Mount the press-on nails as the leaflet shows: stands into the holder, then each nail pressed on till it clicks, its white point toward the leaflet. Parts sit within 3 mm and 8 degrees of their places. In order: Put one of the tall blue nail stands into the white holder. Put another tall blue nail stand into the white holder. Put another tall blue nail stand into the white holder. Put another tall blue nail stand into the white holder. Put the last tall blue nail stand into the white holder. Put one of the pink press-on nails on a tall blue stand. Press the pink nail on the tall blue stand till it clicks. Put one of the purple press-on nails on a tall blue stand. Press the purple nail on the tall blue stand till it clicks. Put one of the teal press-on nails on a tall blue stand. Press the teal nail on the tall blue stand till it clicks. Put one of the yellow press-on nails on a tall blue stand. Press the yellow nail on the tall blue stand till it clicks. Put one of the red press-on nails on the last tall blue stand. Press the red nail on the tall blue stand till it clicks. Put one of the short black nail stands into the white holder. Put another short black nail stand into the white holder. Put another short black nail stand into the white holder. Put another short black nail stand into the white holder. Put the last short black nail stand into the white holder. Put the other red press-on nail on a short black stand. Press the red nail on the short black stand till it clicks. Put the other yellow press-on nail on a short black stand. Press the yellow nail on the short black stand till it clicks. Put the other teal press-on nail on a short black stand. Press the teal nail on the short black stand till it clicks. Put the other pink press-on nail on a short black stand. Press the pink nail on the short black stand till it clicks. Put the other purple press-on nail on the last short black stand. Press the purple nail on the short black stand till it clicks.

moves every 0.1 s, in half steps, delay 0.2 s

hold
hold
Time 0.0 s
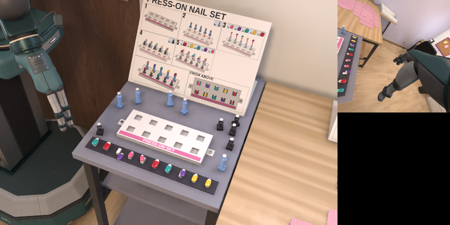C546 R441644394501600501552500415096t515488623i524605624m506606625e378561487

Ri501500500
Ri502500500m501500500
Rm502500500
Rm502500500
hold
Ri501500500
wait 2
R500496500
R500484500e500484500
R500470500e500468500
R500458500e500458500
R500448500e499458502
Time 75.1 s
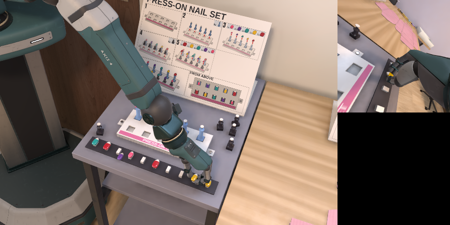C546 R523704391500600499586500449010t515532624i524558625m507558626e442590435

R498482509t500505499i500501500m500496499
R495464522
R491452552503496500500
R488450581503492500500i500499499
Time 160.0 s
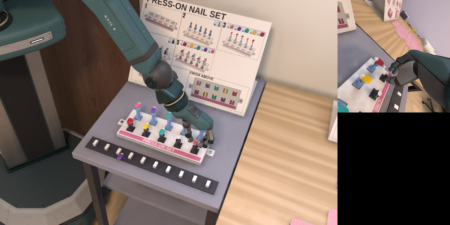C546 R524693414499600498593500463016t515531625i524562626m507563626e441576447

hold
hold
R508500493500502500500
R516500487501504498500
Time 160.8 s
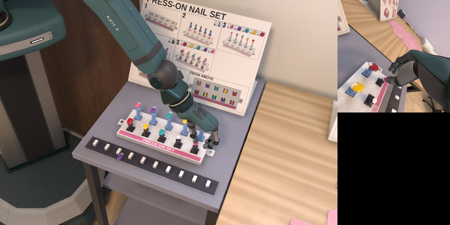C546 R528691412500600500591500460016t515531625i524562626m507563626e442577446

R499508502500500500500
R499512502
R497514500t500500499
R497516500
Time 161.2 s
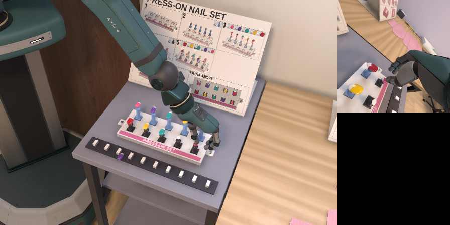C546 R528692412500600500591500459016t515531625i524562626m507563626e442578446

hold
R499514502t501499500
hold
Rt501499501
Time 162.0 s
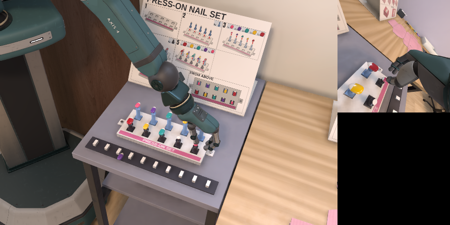C546 R528693412500600500591500459016t514532624i524562626m507563626e443579446

R484484497t502493501
R463476498500502497500t500498500
R430478497498506496500t499501500
R403488496497508495500t499502500
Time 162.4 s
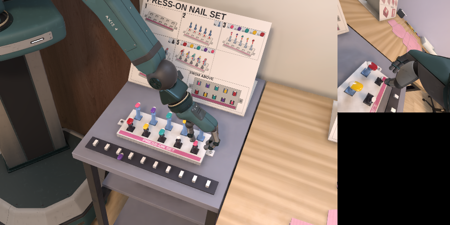C546 R526690411500600500591500459029t516524625i524567626m507568626e441577446

R389496495497510495500t499502500
R384500496497512495500
R384504496498512496500
R386506495498512496500
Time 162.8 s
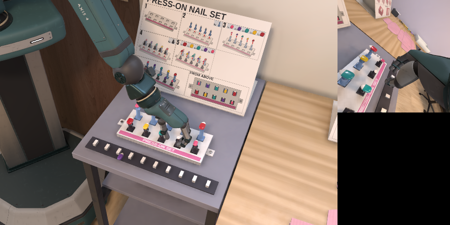C546 R505688411505600497588494453027t515525625i524567626m507568626e433565446

R389510495497514495500
R394516494497514495500
R416518496497510497500
R441518496498508499500
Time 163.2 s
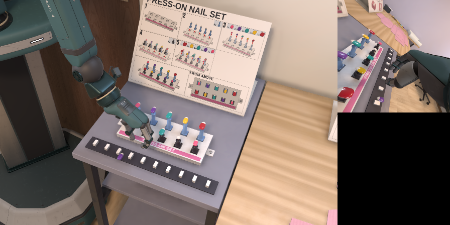C546 R481689410509599494583489445027t515526625i524567626m507568626e425558444

R470514496
R487508497
hold
hold
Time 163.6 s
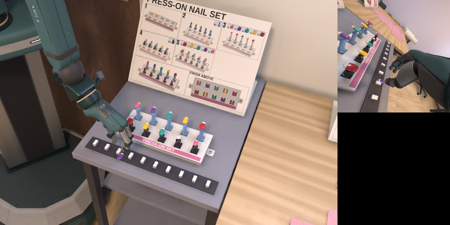C546 R471693410510599493580487441027t515526625i524567626m507568626e423558440

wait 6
Rt500499500i500502500m499499499
Rt500491501i499511502m499491494
Rt500478502i497525502m498481478
Rt500468499i493532499m499479463
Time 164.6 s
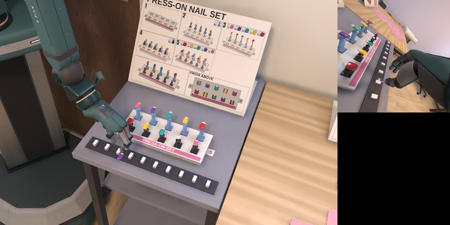C546 R470693409510599493580488441027t515525625i524568626m506567625e423558440

Rt500471497i493526496m501488461
Rm501495472
Rm501498489
Ri499503499m500499494
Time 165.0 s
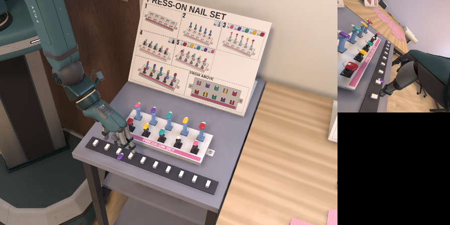C546 R470693409510599493580488441066t515493624i517602625m506545584e423558440

hold
R500504500499498502500t500514501i499488501
R500510497495492506500t500516501i499488502
R501518496490484512500t500514499i500487500
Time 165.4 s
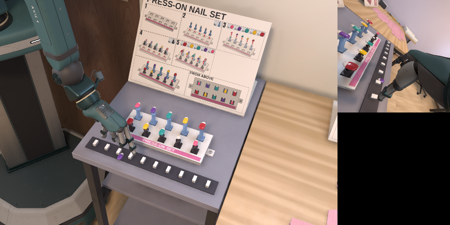C546 R470693409510599493580488441071t515489623i515605624m506544575e423558440

R499526494486478517500t500509494i500490491
R499532494485474519500t500511486i500490487
R501534493485472519500t501510484i501490483
R499530494488476518500t501509488i501490490
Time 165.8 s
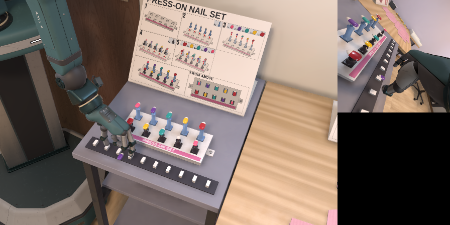C546 R470697408502599485588492453042t515507621i515585621m506544574e425561439

R501522496491482514500t501511494i501490495
R498516499494488508500t501510498i501490499
R498508499496494505500t501508499i501494499
R500504500499498502500t501505500i501495500
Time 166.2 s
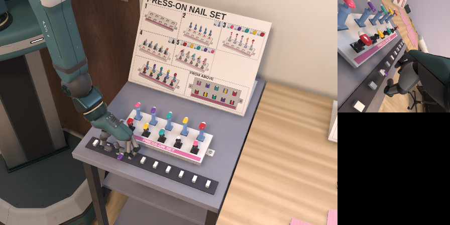C546 R470703407493597477595499468022t516521607i516573608m506544574e428565437

Rt500499499i501496498m500500499
Rt499496500i500498500m501500500
Rt500501500
Rt500501500i500499500
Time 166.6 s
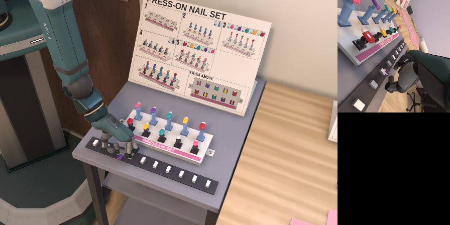C546 R470704407492597476595500470014t517526606i518566607m506544574e429566436

R500504500t500501500i500499500
R500516500t501504499i501496499
R500524500t500501500i500500501
R500524500
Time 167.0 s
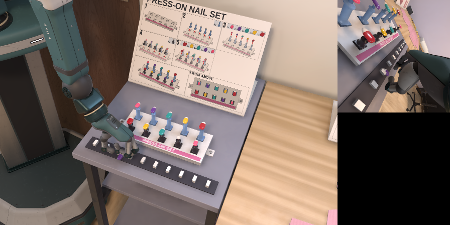C546 R470705407492597476595500470014t517526606i518565607m507544574e429567436

R499518502t500500501
R499510502i500501500
hold
hold
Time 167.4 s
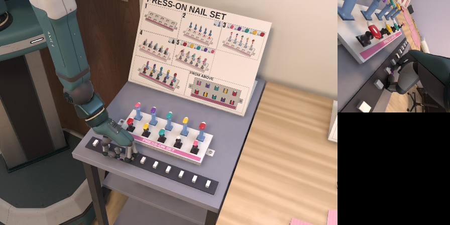C546 R470709407493597475595500470012t517528607i518565607m507544574e431571435

Rt500505500i500496501
hold
Rt501505500i501496501
Ri501495501
hold
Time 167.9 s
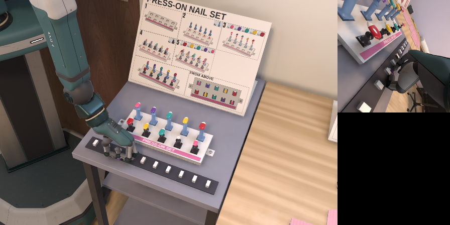C546 R470709407493597475595499470006t517532607i518563608m507544574e431571435

Rt500501500i500495500
Rt500502500i500495500
Rt500502500
Rt500501500
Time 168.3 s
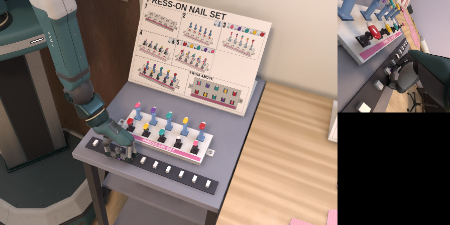C546 R470709407493597476595499470002t518534607i518558607m507544574e431571435

Rt500500499i500499499m499500499
Ri500498499m500500497
Rt500502499i500497499
Rm500500497
Rm500500497
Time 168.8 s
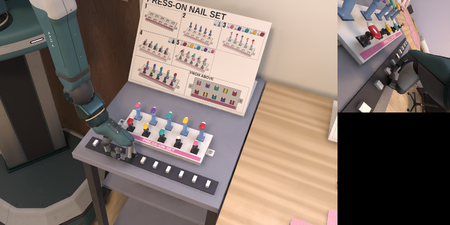C546 R470709407493597476595499470001t518534606i518558607m506544573e431571435

Rm500500497
Rm500500497
R497504500m500500497
hold
R497500500
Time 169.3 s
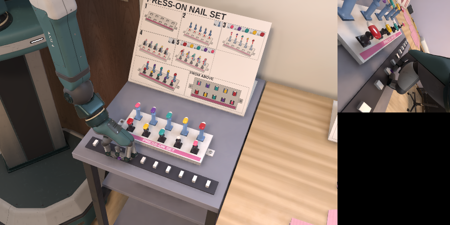C546 R470709407493597476595499470001t518535606i518557607m507544568e431571435

R497494503
R497480507503502500500
R494472513506506499500i501496499
R493476518508508499500
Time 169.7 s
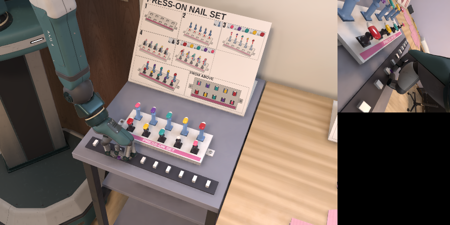C546 R470708407493597476595500470001t518535606i518557608m507544566e431570435

R493488518508508499500t500502499
R497496510506506499500t500502501i500498501m500500508
Rt500503501i500497501
Rt500503501
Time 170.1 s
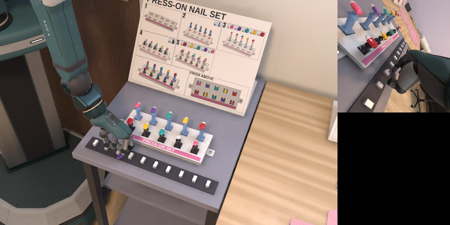C546 R468704411492598482594501465000t518537605i519554607m507544566e429565438

Rt500504500
R501492498503504497500t500500499
R501484498503510493500t500502498i500497498m500500499
R503474497506516487500m500500497
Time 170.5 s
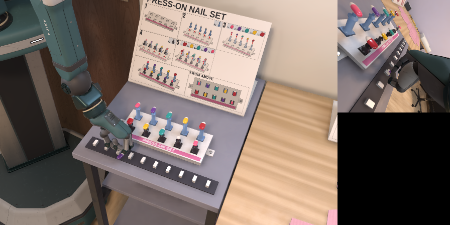C546 R468704411492598483593501464000t518540607i519552609m507544574e429565438

R504468495508520484500t500502499
R505464494510522482500m500500497
R504464495510522482500m500500497
R504472495507518485500
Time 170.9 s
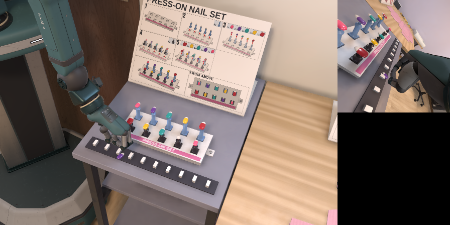C546 R469698410501599488587494452000t517539606i519551608m507544571e426562439

R501482496505512491500
R501490496502506494500
hold
R500500500501502498500
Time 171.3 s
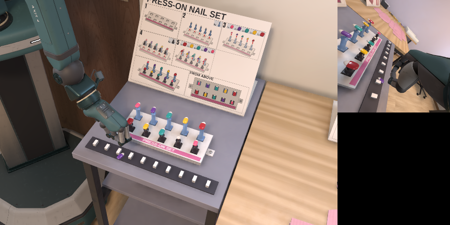C546 R470692410509599492580488442000t517539606i519551608m507544569e423558440

hold
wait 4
Rt503501500i500502502
Rt521511501i497518511m499498513
Rt538526495i498557511m497521547
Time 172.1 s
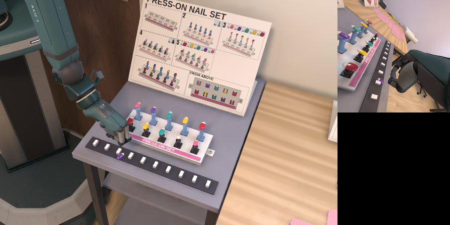C546 R471692410510599493580488441000t517539606i519551608m507544569e423558440

Rt541540484i504576497m495573553
Rt525547472i508569480m496604522
Rt503543470i509539478m500585491
Rt491529478i506516486
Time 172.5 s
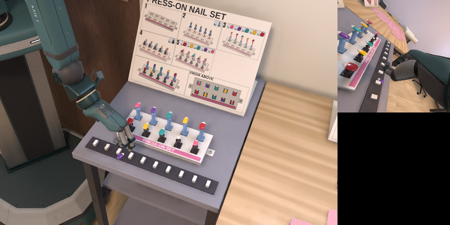C546 R471692410510599493580488441007t554561604i517603621m504563616e423558440

Rt491513490i502501499m502510493
Rt496495504i495478518m500480512
Rt495477513i491445529m500431515
Rt485463513i492420522m502403482
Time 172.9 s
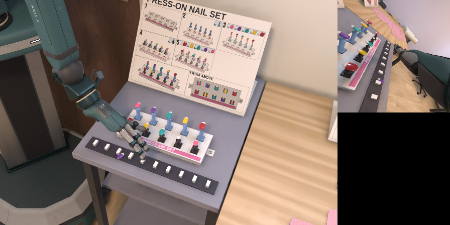C546 R471692410510599493580488441026t558603573i526641599m504647608e423558440

Rt472454504i497432508m503423455
Rt472463495i500461498m503464454
Rt480475496i500487498m501493477
Rt490489496i500496499m500499492
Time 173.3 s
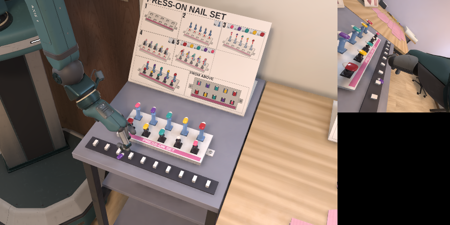C546 R471692410510599493580488441000t542570587i516566628m505551599e423558440

Ri500495499
R500502500497500497500t498497498i500495499
R500508503493498492500i500496499
R499516507489498486500
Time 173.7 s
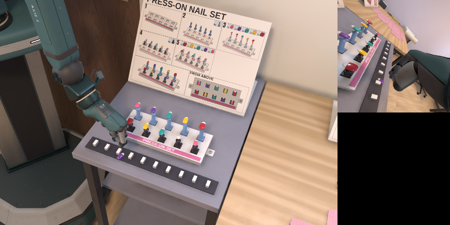C546 R471692410510599493580488441000t523546581i517552626m506544575e423558440

R498522509486498479500
R499522507485500477500
R501518506488498483500
R501514506492498488500
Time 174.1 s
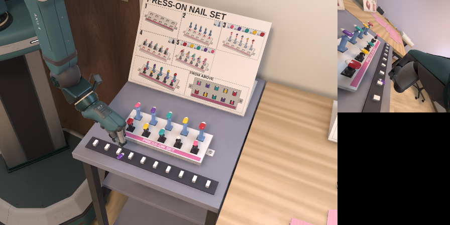C546 R471695410520597486578476443000t521544580i517548625m506543574e427564438

R499508504
hold
hold
R489504488500504500500
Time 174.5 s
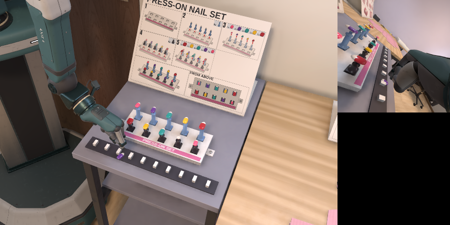C546 R471698411529594479576465445000t521544580i517548625m506543574e431570435

R479508475500508500500
R477516471500508500500
R479522475500508500500
R487524484
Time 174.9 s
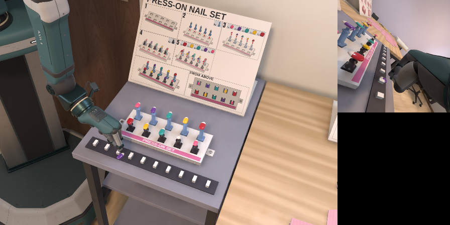C546 R469699409528594479574465443000t521544580i517548625m506543574e430571433

R495520493
R497516497
R498512499
R503506503
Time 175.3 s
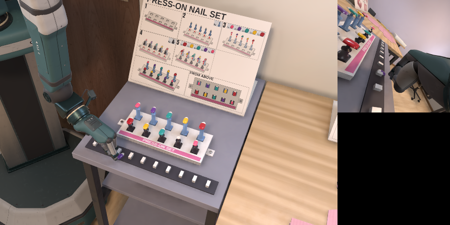C546 R466704405527594478572465441000t521544580i517548625m506543574e431576430

R507502508500498500500
R508500509500496500500
R508500509
R508500509500496500500
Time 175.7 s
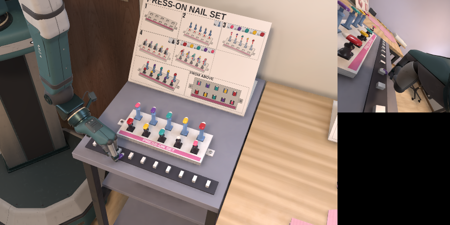C546 R467705406528594478573465441000t521544580i517548625m506543574e432578429

R510500510
R510500510500498500500
R508500509500498500500
R507500511500496500500
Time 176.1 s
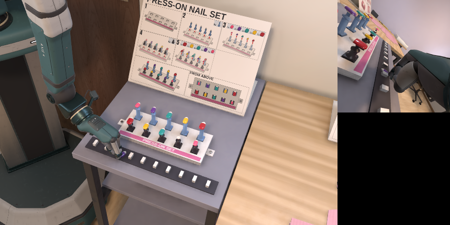C546 R469705408528594478574465443000t521544580i517548625m506543574e433578431

R508500512
R508500509500498500500
R507500508500498500500
R505500507
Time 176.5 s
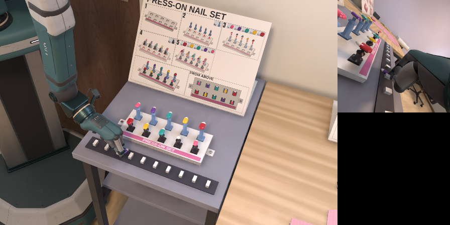C546 R470705410529594479575465445000t521544580i517548625m506543574e434578432

R503498503
R500494500
R497490497
R498482499
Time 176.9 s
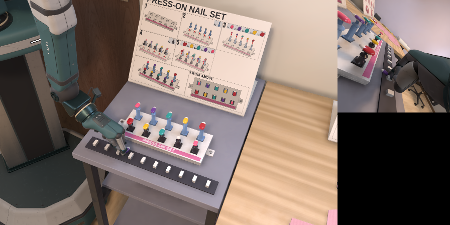C546 R472705411529594479576465445000t521544580i517548625m506543574e435578433

R500474500
R500470500
R500470500
R500478500
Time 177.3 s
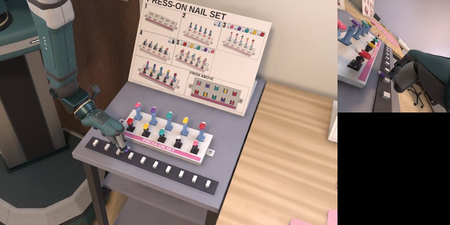C546 R471701411529594479576465445000t521544580i517548625m506543574e433574434

R500490500
R500496500
hold
hold
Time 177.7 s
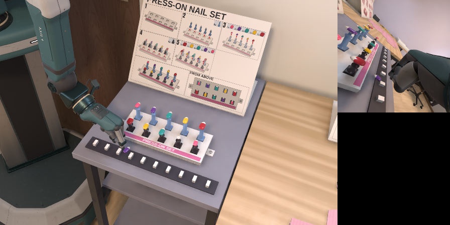C546 R471697411529594479576465445000t521544580i517548625m506543574e431570436

hold
R503496503503500505500
R508490506508498512500
R511484512513496519500
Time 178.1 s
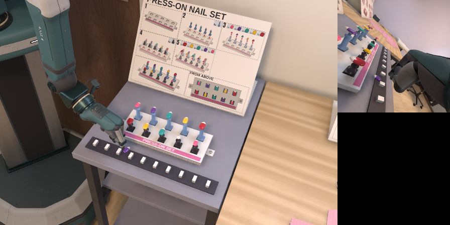C546 R471697411528594480576465445000t521544580i517548625m506543574e431569436

R514480514515496523500
R511484512512496520500
R508490509509496515500
R505496507507498508500
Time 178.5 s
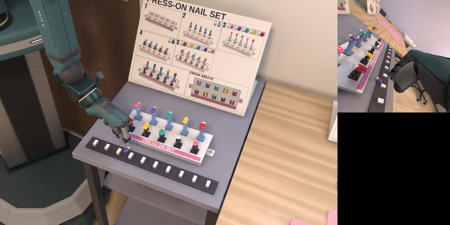C546 R473694414516598489581481445000t521544580i517548625m506543574e427562440

R502500504505500504500
R502500501502500501500
hold
hold
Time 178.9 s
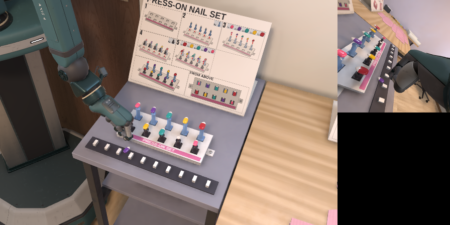C546 R474693415510599493583488445000t521544580i517548625m506543574e425559443

hold
Rt500500507i499509502
Rt498494527i498522504
Rt496471542i498542503
Rt495448535i499551498
Rt496453518
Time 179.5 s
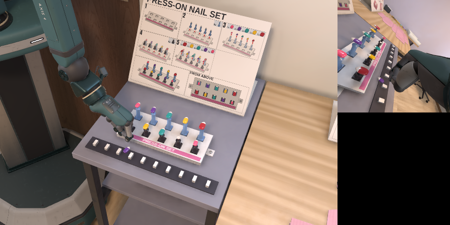C546 R474693415510599493583488445000t520542597i516559627m506543574e425559443

Rt498469501
Rt499488497i500507498
hold
Rt500504501i500497501
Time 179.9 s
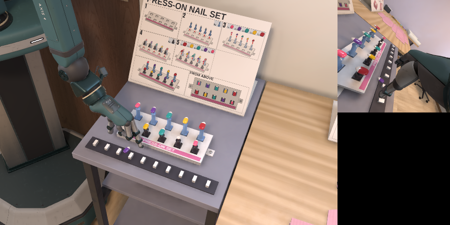C546 R474693415510599493583488445067t516491624i515604624m506543574e425559443

R500508500499498504500t500515501i500488502
R503520500498494509500t500516498i500488501
R506534499498490512500t500512496i500490500
R504544501499486517500t500509490i500496498
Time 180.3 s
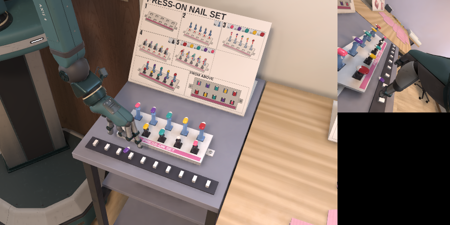C546 R474694415508599493584489447057t516498625i515596627m506543574e426559443

R503540500497488516500t501511484i500493489
R503528500498490512500t500511486i500489483
R502518501499494507500t501511492i501490484
R502508501t500510497i501491491
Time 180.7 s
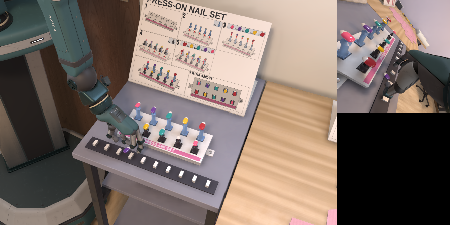C546 R474703415498600492589498454035t517514612i515585621m506543574e430564441

Rt500505499i501490497
Ri501493499
R498500499i501495500
Ri500496500
